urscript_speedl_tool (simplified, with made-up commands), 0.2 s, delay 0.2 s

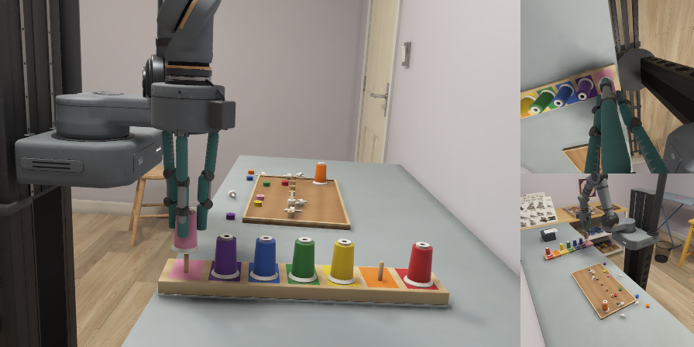R -97 230 680, 0 100 -1, -89 0 -45, 31. Base. Camera 335, 1 22 98, 100 -5 0

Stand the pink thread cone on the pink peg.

speedl(in_tool([0.000, 0.000, 0.079, 0.00, 0.00, 0.00]), a=5)
rq_move(205)
set_base([0.000, 0.000, 0.00])
